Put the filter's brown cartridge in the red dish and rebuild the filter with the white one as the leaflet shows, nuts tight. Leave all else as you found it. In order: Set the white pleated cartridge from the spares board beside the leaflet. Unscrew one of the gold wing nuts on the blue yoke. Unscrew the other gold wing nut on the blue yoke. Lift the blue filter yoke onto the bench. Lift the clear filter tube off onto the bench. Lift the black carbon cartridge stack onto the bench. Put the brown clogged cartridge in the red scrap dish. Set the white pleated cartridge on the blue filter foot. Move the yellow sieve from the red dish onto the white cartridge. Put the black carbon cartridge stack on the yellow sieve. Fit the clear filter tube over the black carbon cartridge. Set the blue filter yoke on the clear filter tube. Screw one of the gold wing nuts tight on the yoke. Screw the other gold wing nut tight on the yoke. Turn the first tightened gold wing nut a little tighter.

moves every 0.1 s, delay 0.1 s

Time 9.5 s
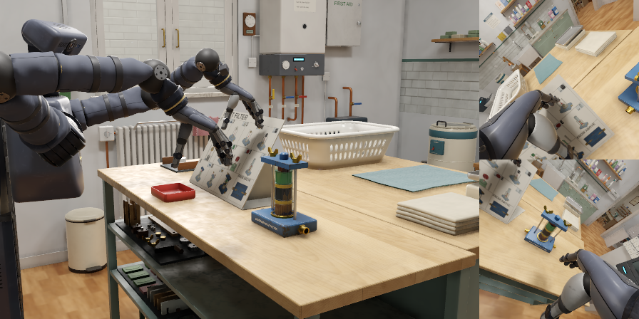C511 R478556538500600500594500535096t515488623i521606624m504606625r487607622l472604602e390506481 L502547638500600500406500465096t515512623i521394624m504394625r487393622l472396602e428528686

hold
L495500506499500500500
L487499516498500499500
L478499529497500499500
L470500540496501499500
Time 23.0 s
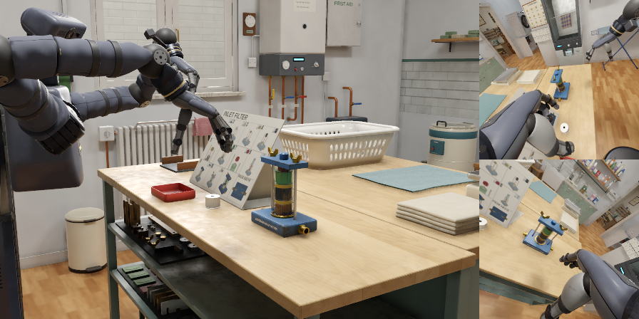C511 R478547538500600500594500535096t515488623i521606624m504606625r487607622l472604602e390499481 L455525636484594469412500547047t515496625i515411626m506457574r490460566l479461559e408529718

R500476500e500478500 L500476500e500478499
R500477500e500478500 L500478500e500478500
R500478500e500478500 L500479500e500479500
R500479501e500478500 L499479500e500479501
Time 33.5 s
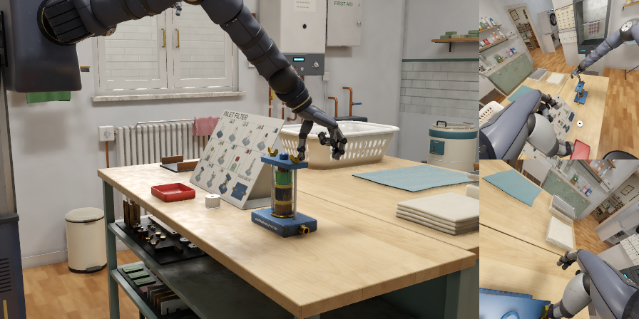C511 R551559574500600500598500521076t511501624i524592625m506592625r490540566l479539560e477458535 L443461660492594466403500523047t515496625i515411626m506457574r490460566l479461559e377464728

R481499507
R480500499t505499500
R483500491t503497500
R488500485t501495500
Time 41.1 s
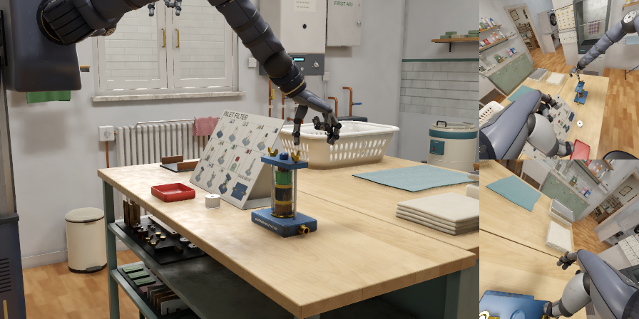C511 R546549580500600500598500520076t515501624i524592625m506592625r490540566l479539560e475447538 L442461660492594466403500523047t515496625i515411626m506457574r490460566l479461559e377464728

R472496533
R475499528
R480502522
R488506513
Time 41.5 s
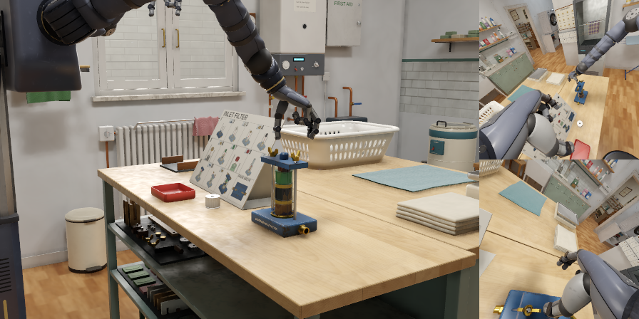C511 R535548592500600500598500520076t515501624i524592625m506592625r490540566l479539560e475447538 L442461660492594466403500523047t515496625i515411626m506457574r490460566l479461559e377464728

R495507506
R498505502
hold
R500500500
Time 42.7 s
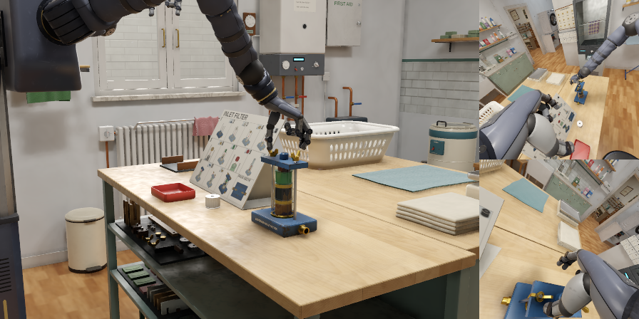C511 R531556589500600500598500520076t515501624i524592625m506592625r490540566l479539560e475452535 L442461660492594466403500523047t515496625i515411626m506457574r490460566l479461559e377464728

R508508500
R514502501
R516500505
R515499510
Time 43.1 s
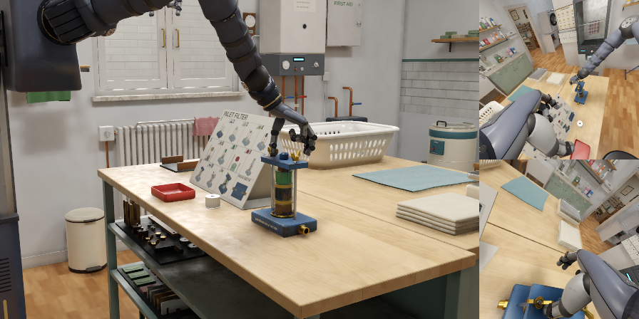C511 R535559589500600500598500520079t515498624i524592625m506592625r490540566l479539560e477454537 L442461660492594466403500523047t515496625i515411626m506457574r490460566l479461559e377464728

R510499515t500504501
R504500519t501505501
R496500519t503506501
R489499517
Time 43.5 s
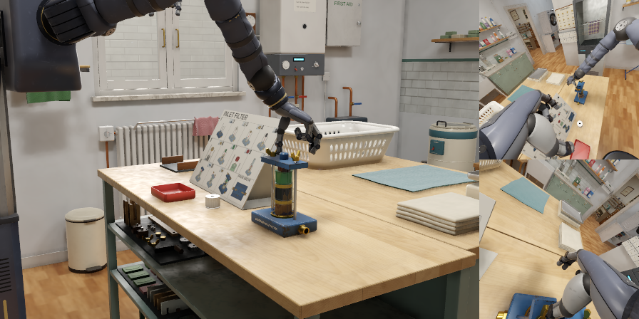C511 R539559595500600500598500520078t511500624i524592625m506592625r490540566l479539560e479454544 L442461660492594466403500523047t515496625i515411626m506457574r490460566l479461559e377464728

R483499511t505504501
R480500504t505500500e498497496
R480500495
R484500488t503496499
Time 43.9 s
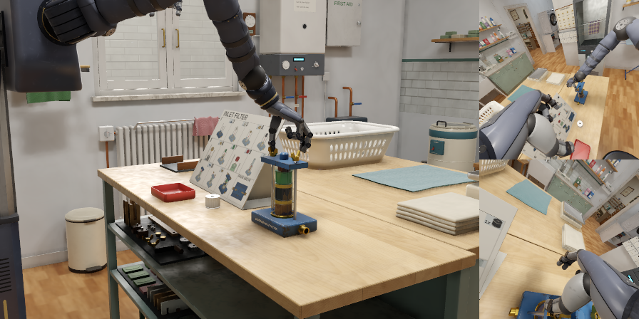C511 R532558599500600500598500521070t516507625i524592625m506592625r490540566l479539560e479454545 L443461660492594466403500523047t515496625i515411626m506457574r490460566l479461559e377464728

R490500484t501494499
R497500481t499494499
R504500482t497494500
R511500485t496495500
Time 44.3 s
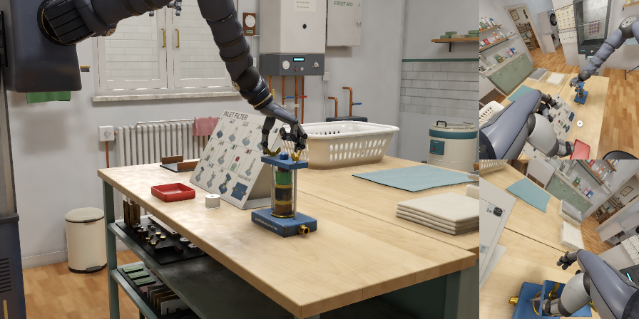C511 R529558592500600500598500520074t520503624i524592625m506592625r490540566l479539560e477454538 L442461660492594466403500523047t515496625i515411626m506457574r490460566l479461559e377464728

R516500490t495496500
R518500496t494499500
R518500504t494502500
R516500510t494505500
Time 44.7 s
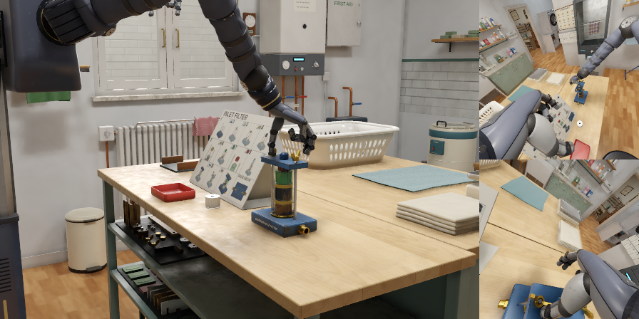C511 R536558590500600500598500520083t516495624i524592625m506592625r490540566l479539560e477453540 L442461660492594466403500523047t515496625i515411626m506457574r490460566l479461559e377464728

R511499516t496507500
R504499520t499508501
R496499519t502507501
R489499517t505506501
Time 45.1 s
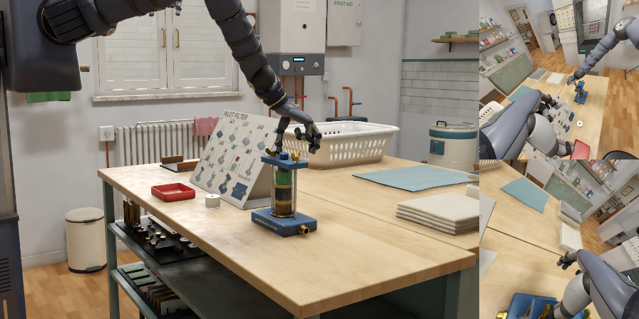C511 R539558595500600500598500520078t509499623i524592625m506592625r490540566l479539560e479453545 L442461660492594466403500523047t515496625i515411626m506457574r490460566l479461559e377464728

R484499511t507504501
R481499506t508501501
R480500498t508498501
R483500490t506496500
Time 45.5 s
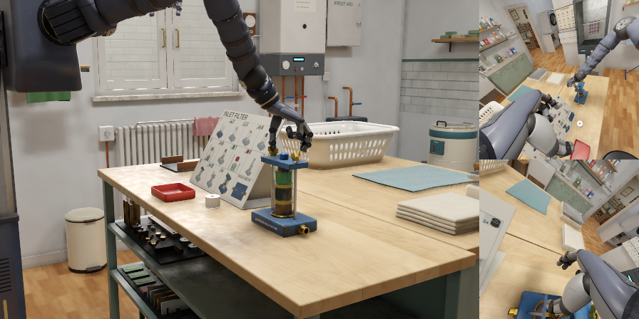C511 R532558599500600500598500521070t514507625i524592625m506592625r490540566l479539560e479453545 L443461660492594466403500523047t515496625i515411626m506457574r490460566l479461559e377464728

R489500484t503494500
R496500481t500494499
R504500482t497494499
R511500485t495495499
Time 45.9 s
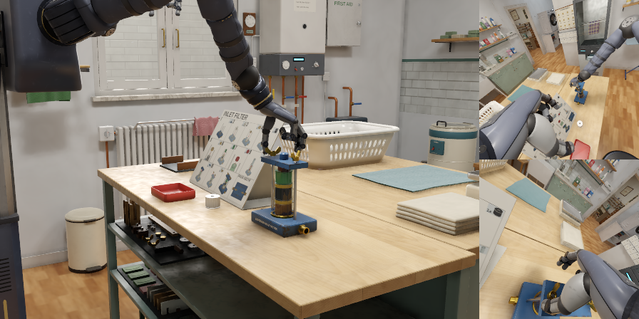C511 R529558593500600500598500520074t521503625i524592625m506592625r490540566l479539560e477454538 L442461660492594466403500523047t515496625i515411626m506457574r490460566l479461559e377464728

R516500490t494496499
R518500497t493498500
R518500505t493501500e506496520
R516500510t494504500e506496522
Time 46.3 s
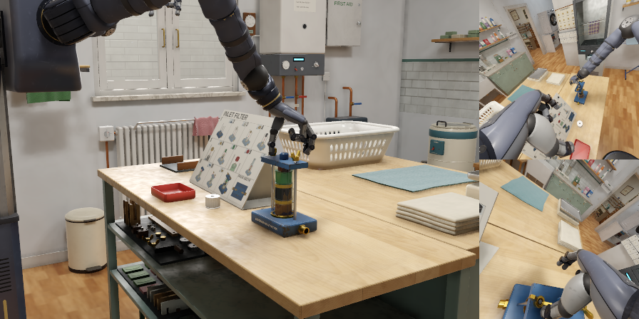C511 R535558589500600500598500520082t516495624i524592625m506592625r490540566l479539560e477454538 L442461660492594466403500523047t515496625i515411626m506457574r490460566l479461559e377464728

R511499516t497507501e505499519
R504499519t499507501
R496499519t502507501
R489499517t505506501
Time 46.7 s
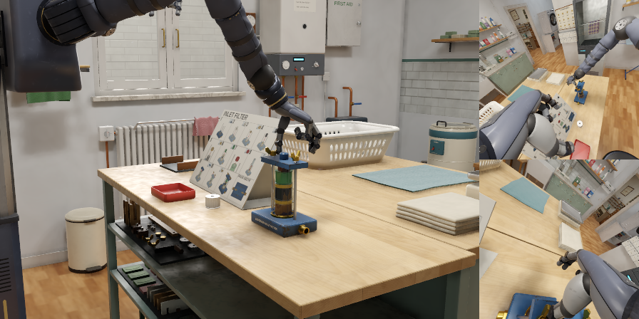C511 R538558596500600500598500520077t508500624i524592625m506592625r490540566l479539560e479453546 L443461660492594466403500523047t515496625i515411626m506457574r490460566l479461559e377464728

R483499512t507505501
R480499505t508502501
R481500497t508499500
R484500490t506496500
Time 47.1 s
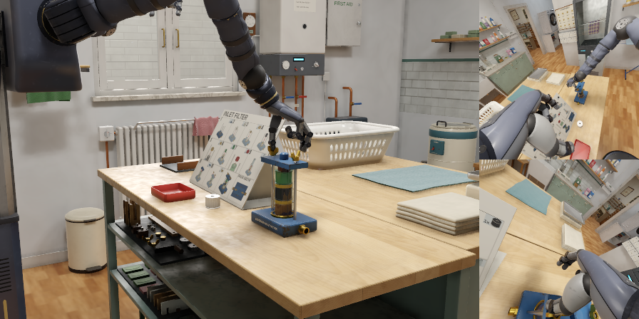C511 R531558598500600500598500520070t516508625i524592625m506592625r490540566l479539560e478453544 L443461660492594466403500523047t515496625i515411626m506457574r490460566l479461559e377464728

R489500484t503494499
R496500481t500493499
R505500482t497494499
R511500484t496495500
